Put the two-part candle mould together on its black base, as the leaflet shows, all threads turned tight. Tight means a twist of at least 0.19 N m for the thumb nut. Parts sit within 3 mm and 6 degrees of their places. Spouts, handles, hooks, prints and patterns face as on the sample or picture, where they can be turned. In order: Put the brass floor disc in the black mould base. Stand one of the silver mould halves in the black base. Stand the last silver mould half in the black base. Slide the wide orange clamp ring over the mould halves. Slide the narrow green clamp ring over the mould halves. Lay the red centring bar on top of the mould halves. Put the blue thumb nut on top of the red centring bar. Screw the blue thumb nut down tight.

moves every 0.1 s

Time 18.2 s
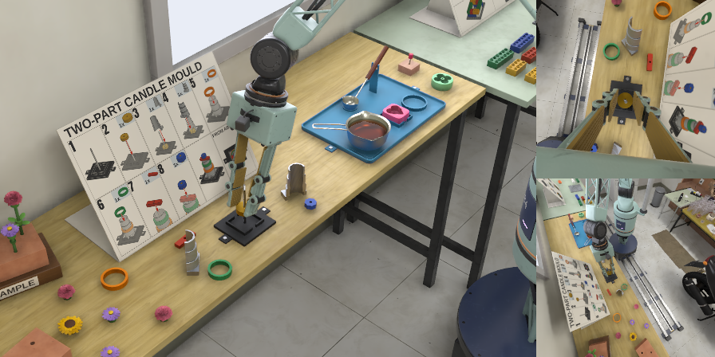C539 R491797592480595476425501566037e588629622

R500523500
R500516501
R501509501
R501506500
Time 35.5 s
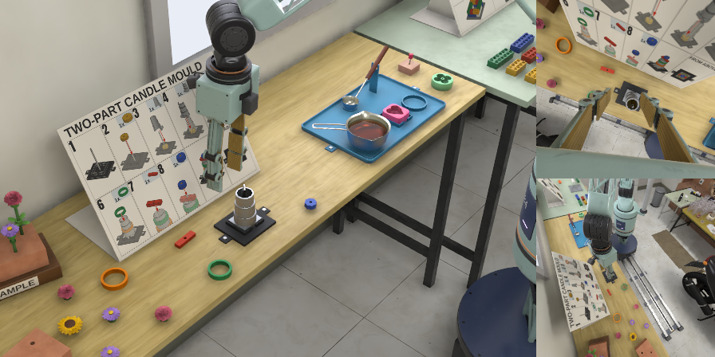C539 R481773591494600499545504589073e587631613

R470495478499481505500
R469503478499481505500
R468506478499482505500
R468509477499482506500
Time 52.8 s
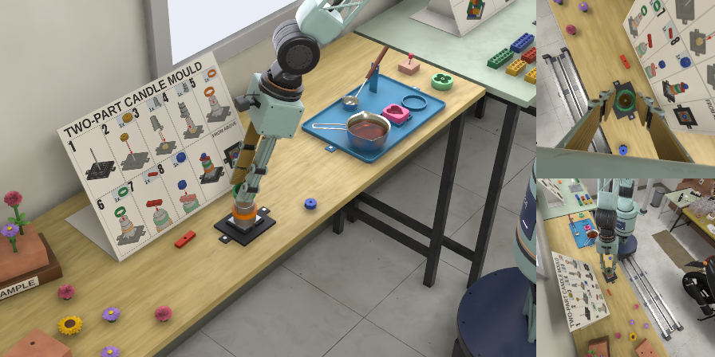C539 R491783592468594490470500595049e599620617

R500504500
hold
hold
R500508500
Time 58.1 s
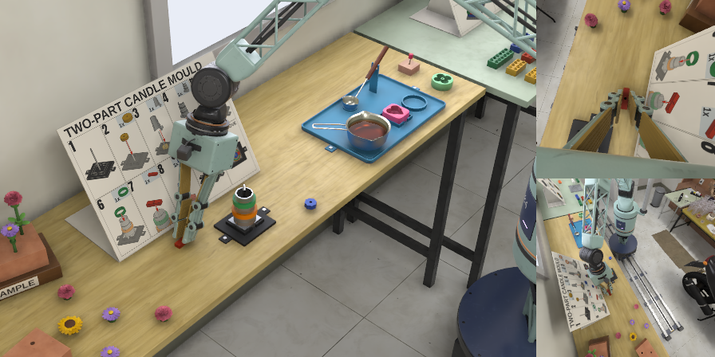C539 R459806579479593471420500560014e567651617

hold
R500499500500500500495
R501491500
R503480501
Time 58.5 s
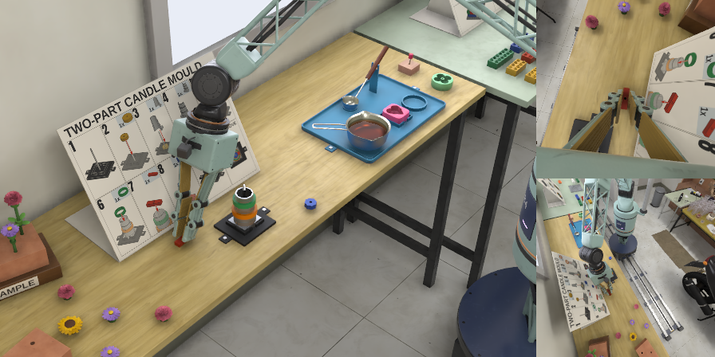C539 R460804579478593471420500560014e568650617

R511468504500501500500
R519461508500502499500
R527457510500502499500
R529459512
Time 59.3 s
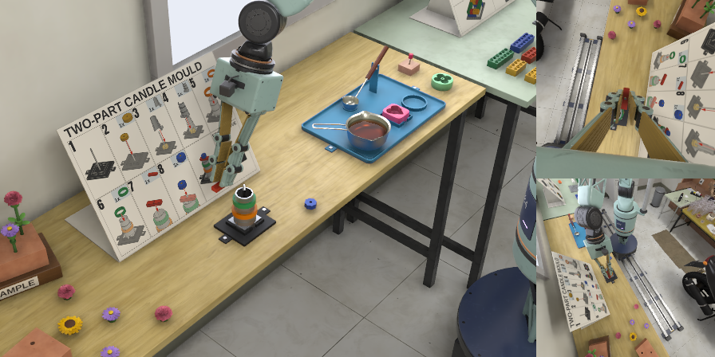C539 R481773588475593472424499565014e594623623

R532488513501501498500
R526505511
R515515506500501498500
R506515502
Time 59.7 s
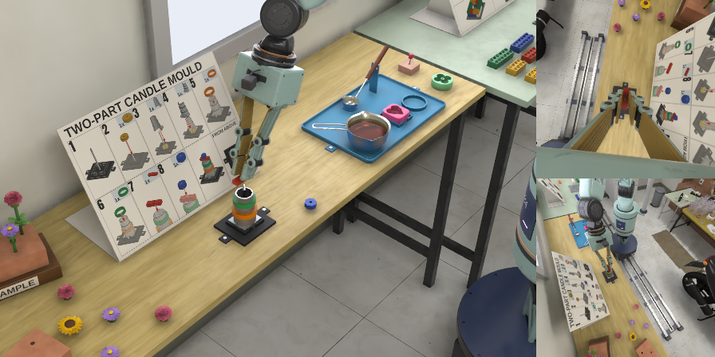C539 R492773593476593472425500566014e602618626

R501509500
R500503500
hold
hold
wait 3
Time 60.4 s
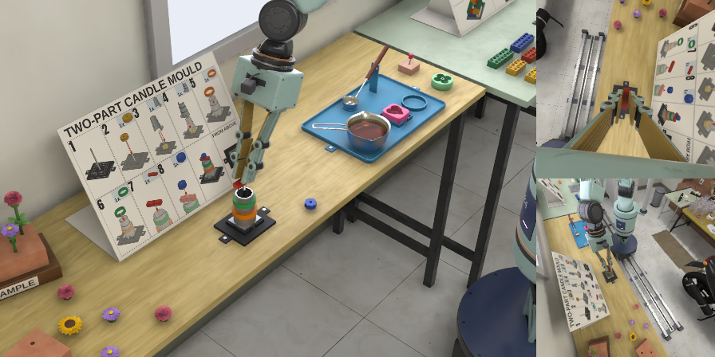C539 R492775593477593473425500566014e600619625

R500501500500500501500
R500504499499501502500
R500505499498501502500
R500506500
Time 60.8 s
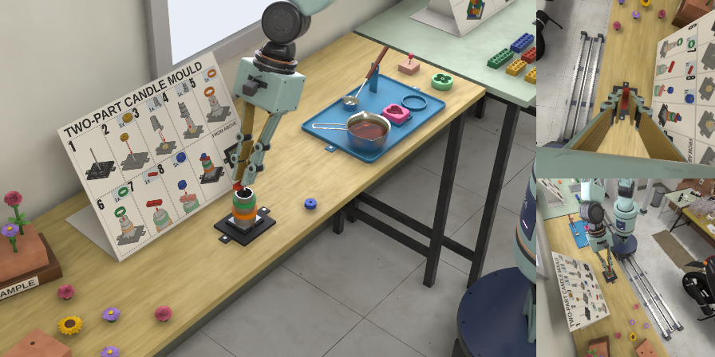C539 R492776592474592472425500567014e600619626

R500506501
R500507500
R500500500500500500500
hold
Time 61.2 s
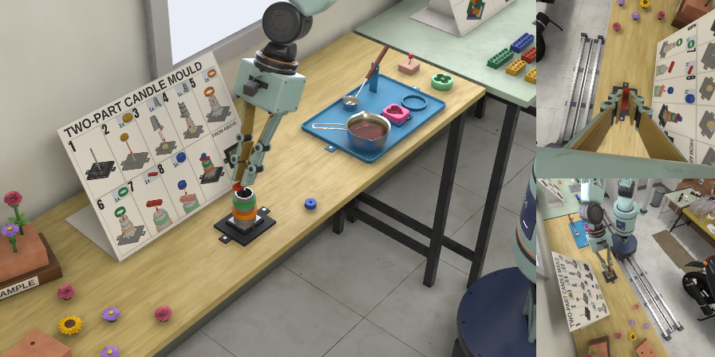C539 R492776592474592471425500567014e600619626

R500501500500500500500
hold
hold
hold
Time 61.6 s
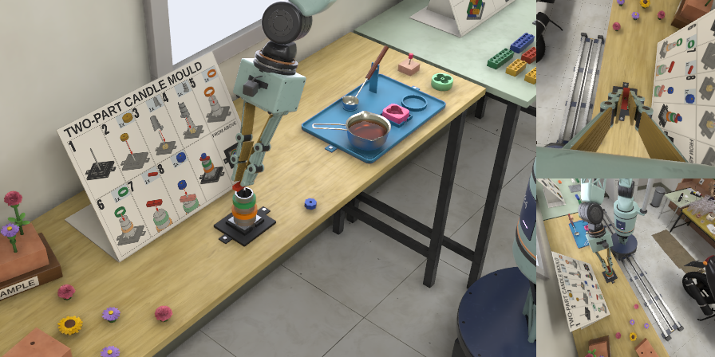C539 R492776592474592471425500567014e600619626

hold
R501501500
hold
hold
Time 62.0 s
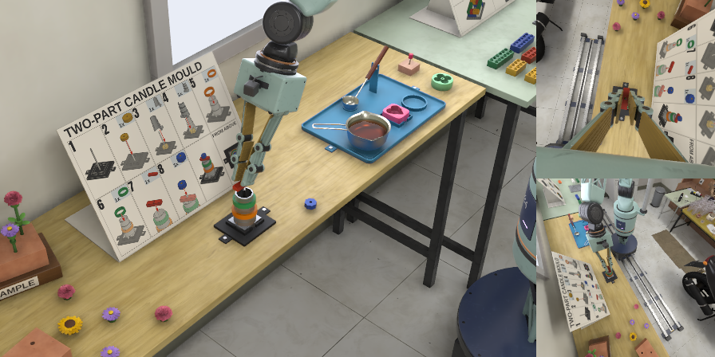C539 R492776592474592471425500567014e600619626

hold
R500502501
R499502501
R499502500
R499502499
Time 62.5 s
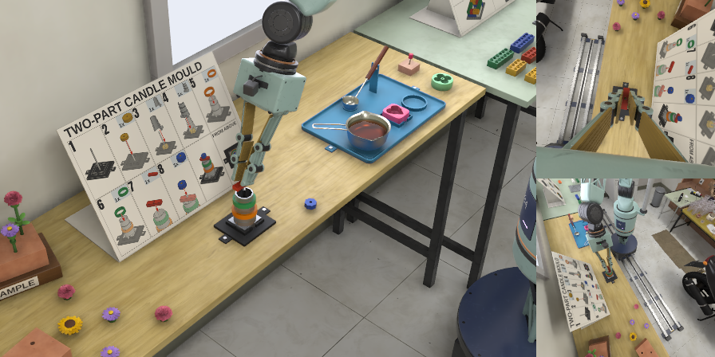C539 R492776593474592471425500567014e600619626

R500502499
R501502499
R501503499
R501505500
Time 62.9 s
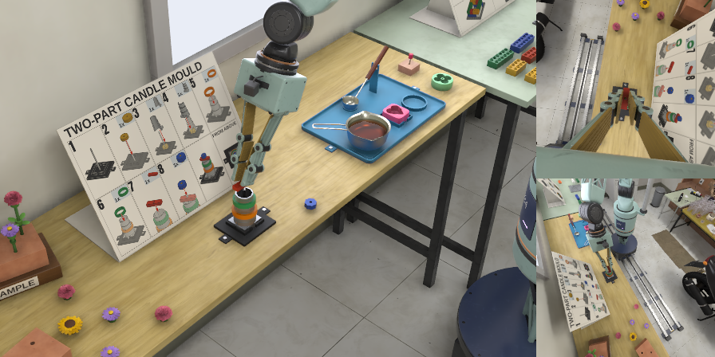C539 R492776592473592471425500567014e600619626

R500507500
R500509500
R500501500500500500500
hold
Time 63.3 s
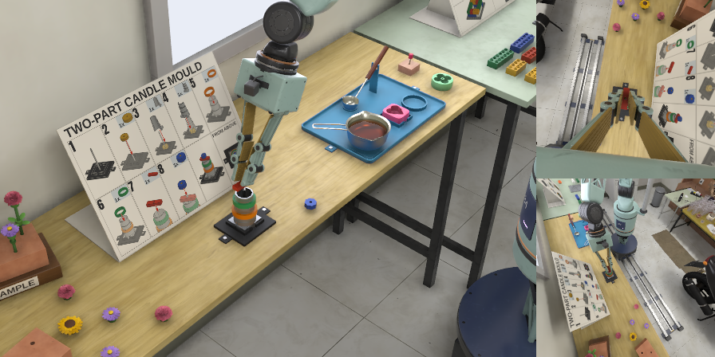C539 R492776592473592470425500567014e600618626

hold
hold
hold
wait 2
R499501500501500498500
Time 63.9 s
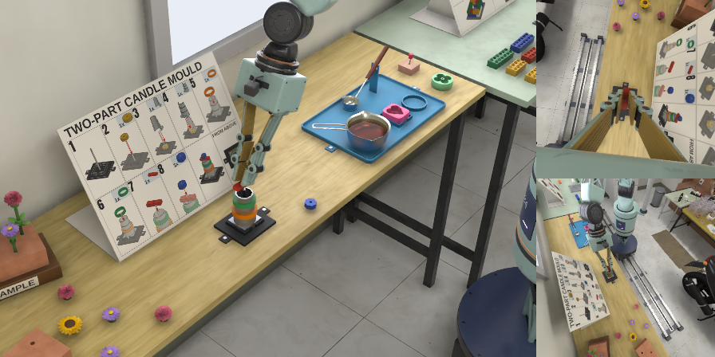C539 R492777593474592471425500567014e600619626

R498501500501500496500
R499501499501500496500
hold
R501500499
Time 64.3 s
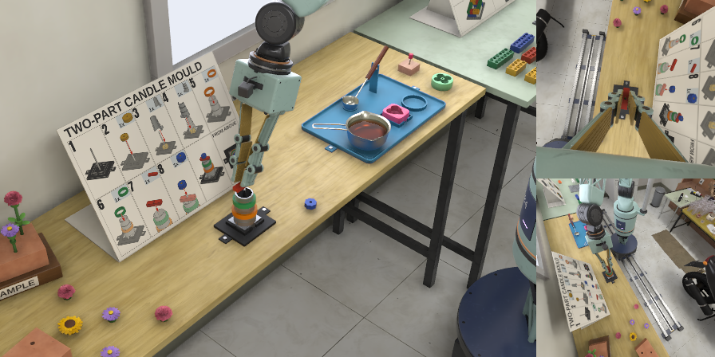C539 R492777593478594472425502567014e598620625

R502500500
R501500501
R500500501
R499500501
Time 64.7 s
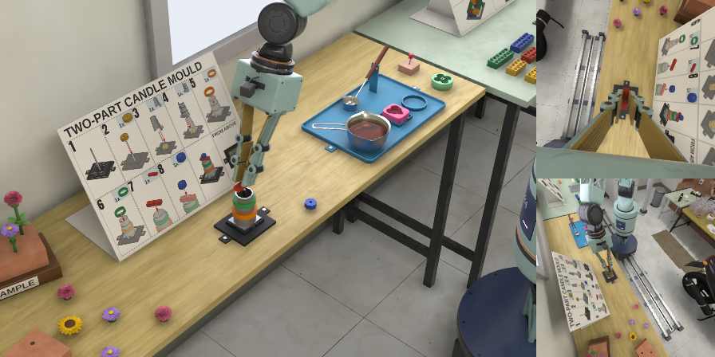C539 R492777593477593472426502567014e599620626

R498500500
R499501499
R501503499
R501504500
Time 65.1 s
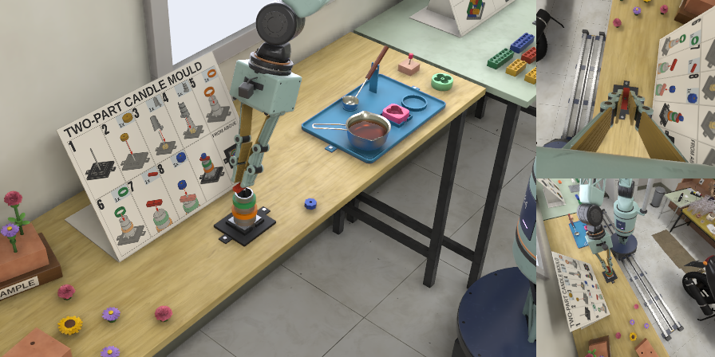C539 R492778593478593472425502567014e598620626

R500505500
R500505500
R500505500
R500504500
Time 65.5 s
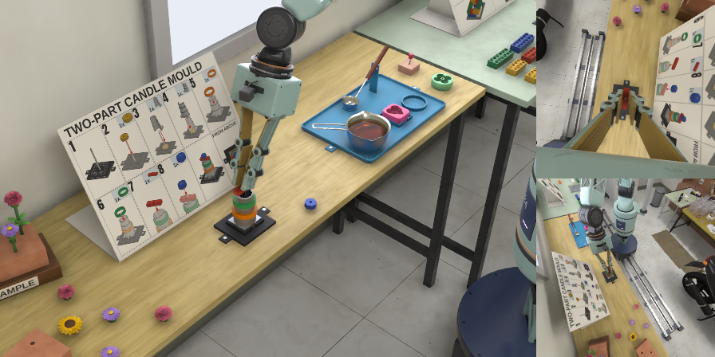C539 R492780593478593472425502567014e597621625

R500505500
R500505500
R500505500
hold
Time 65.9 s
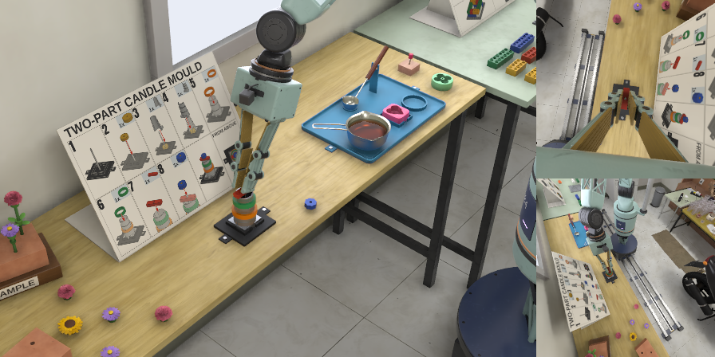C539 R492781593478593472425502567014e596622625

hold
R500500500
hold
R500501500500500500530
R500500500
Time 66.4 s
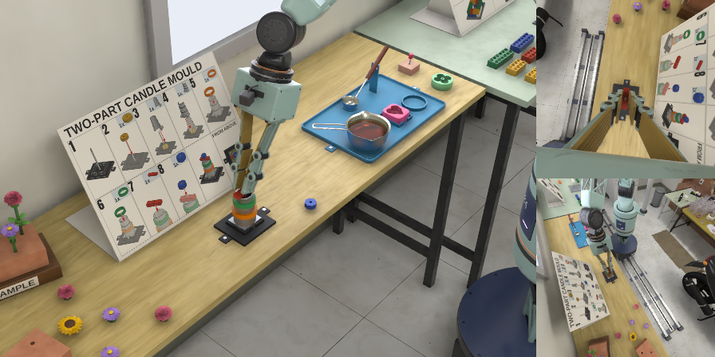C539 R492782593478593472425502567014e596622625

hold
hold
hold
hold
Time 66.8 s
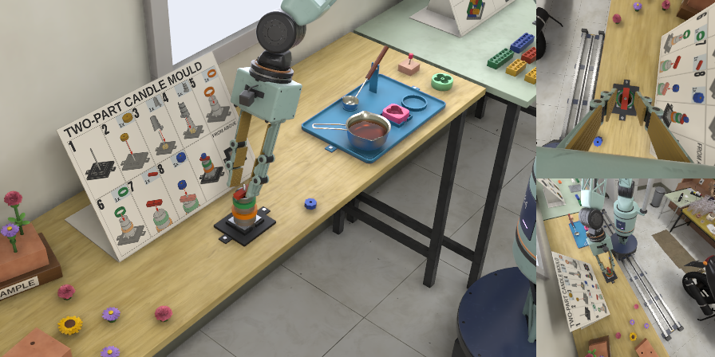C539 R492782593478593472425502567044e596622625

hold
R500493500
R502484501
R514481506503495499500
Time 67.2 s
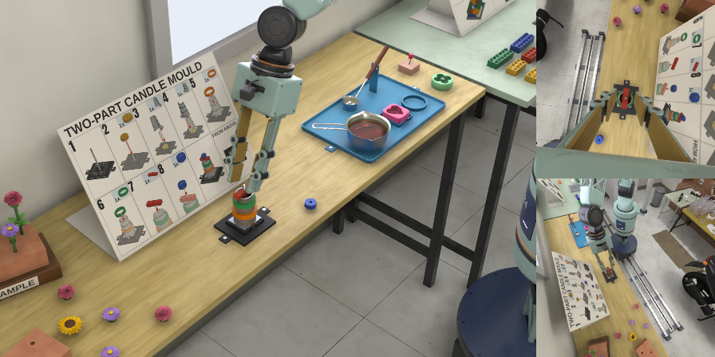C539 R492779593478593472426502567044e598620626

R529485511507490497500
R540496515509487496500
R545507518510486495500
R545516518510486494500
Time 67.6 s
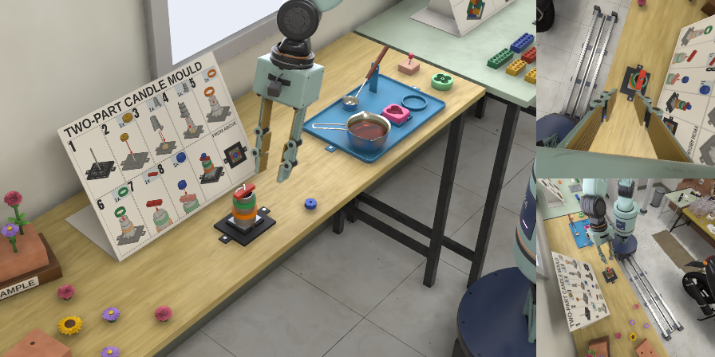C539 R509777600486597481414498551044e606615626

R544520517510486493500
R541525516510486493500
R536531515511486494500
R527535511510488495500
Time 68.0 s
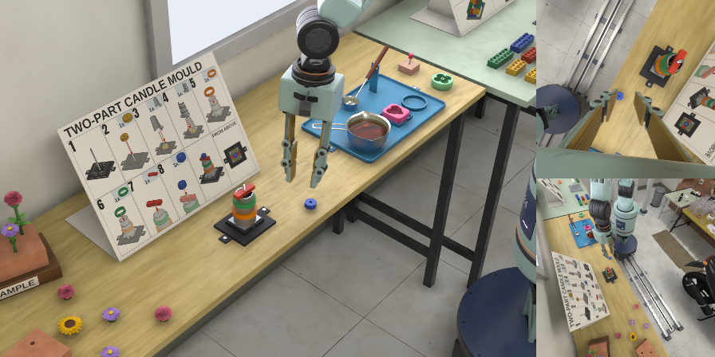C539 R524787606495599491406498534044e606615624

R517534507509490495500
R510528504506493496500
R504519501504496497500
R502509501502498499500
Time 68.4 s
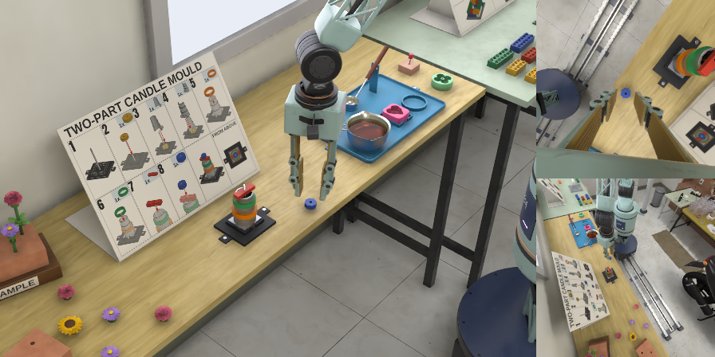C539 R529799608500600500403500524045e599620620

R500504500
hold
hold
R500509500500500500496
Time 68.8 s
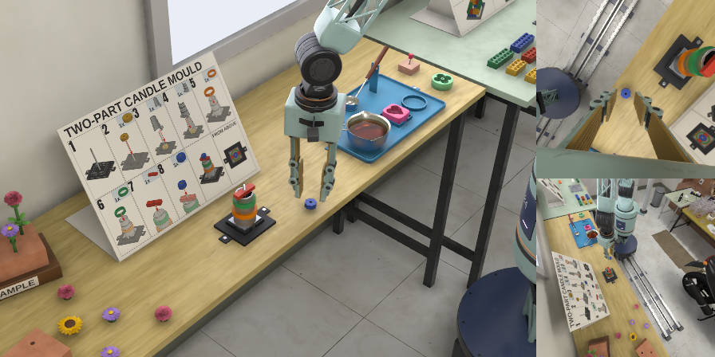C539 R529800608500600500403500523044e599620620

R500518500
R500520500
R500514500
R500506500500500500500
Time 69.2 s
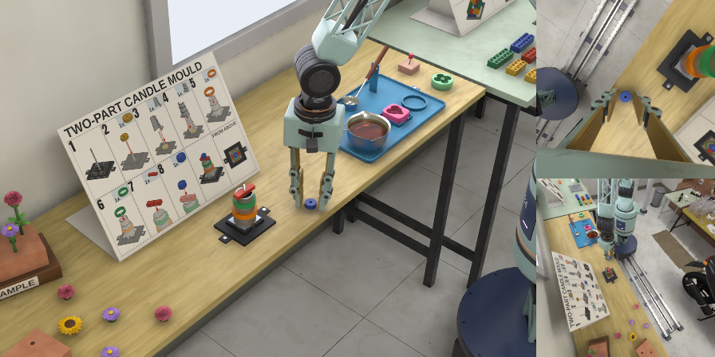C539 R529807608500600500403500523041e594624619

hold
hold
R500501500
hold
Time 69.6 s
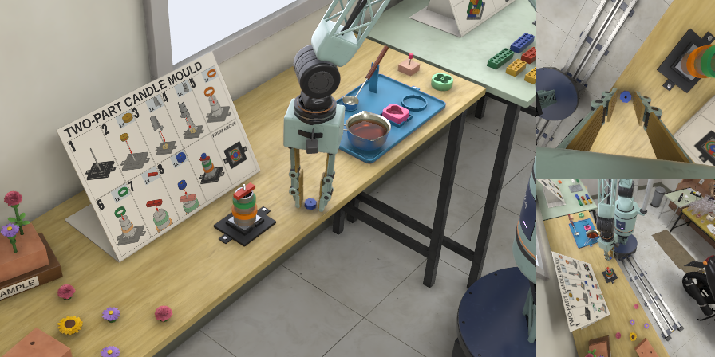C539 R529807608500600500403500523041e594624619

hold
hold
R500500500500500500480
hold
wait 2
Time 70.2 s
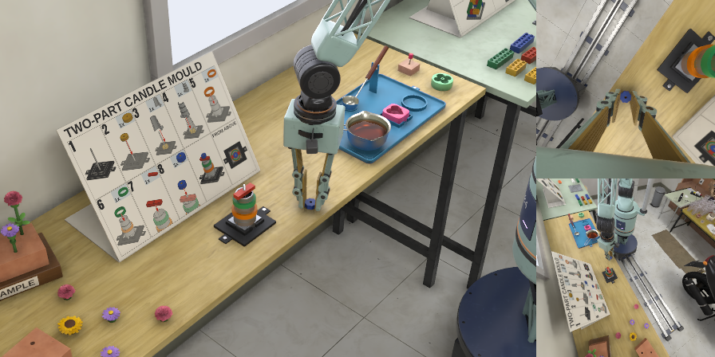C539 R529807608500600500403500523025e594624619

hold
hold
R499494499500499500495
R498484499500498500500
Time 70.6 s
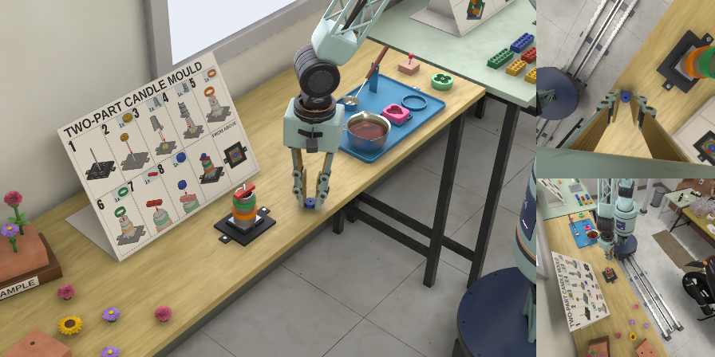C539 R529805608500600500402500522024e594624619

R492472497500493500500
R481463492500487500500
R473459488500484499500
R467460486500482499500
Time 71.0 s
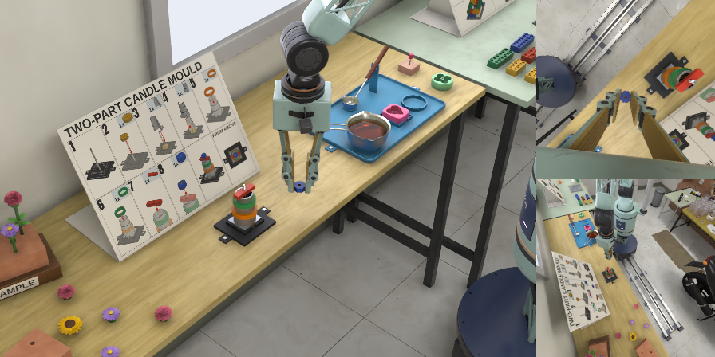C539 R520789604500600500400500503024e600620619

R464462486500481500500
R463464485500482501500
R462466484500482501500
R459469483499482501500
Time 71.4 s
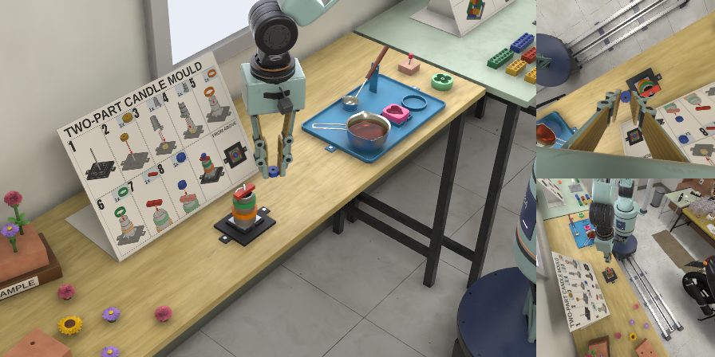C539 R507776599501600501402501479024e599620617

R460480484499483501500
R464497486499484501500
R474512489500488501500
R487517495500493502500
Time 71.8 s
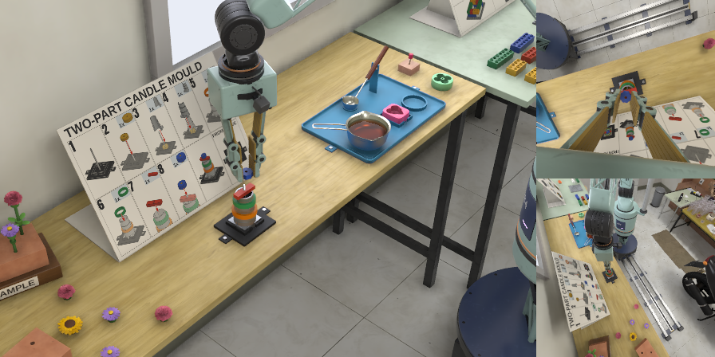C539 R493772593502600501409502458024e590628613

R496513498499496502500
hold
hold
hold
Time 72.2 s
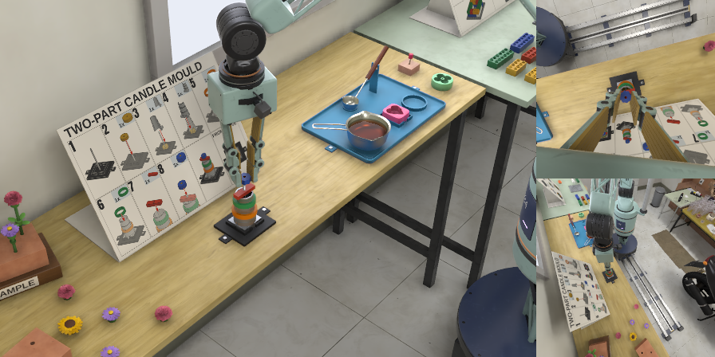C539 R492776592500600500411500455024e589629613

hold
R500501500
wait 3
R500501500
R500503501
R500505501
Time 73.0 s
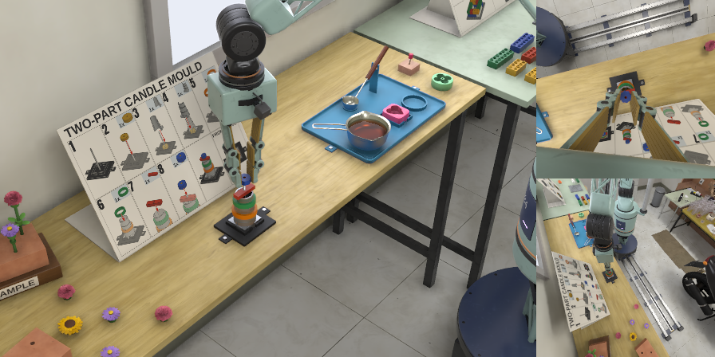C539 R492776592500600500411500455024e589629613

R500505500
R500505500
R500505500501500501500
R500505500
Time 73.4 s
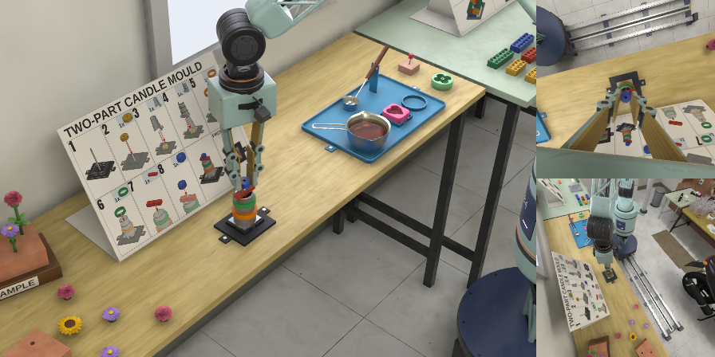C539 R491779592500600500411500455024e588630613

R500504500
R500505500
R500500500
hold
